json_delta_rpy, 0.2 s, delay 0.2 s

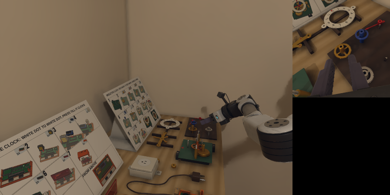R 755 -160 895, 77 -24 -59, -30 -95 -1, 25. Base. Camera 570 791 1305, 45 -84 -29, -88 -47 -2

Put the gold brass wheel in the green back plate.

{"arm": {"position": {"x": 21.6, "y": -6.8, "z": -9.9}, "grip": 0.25}}
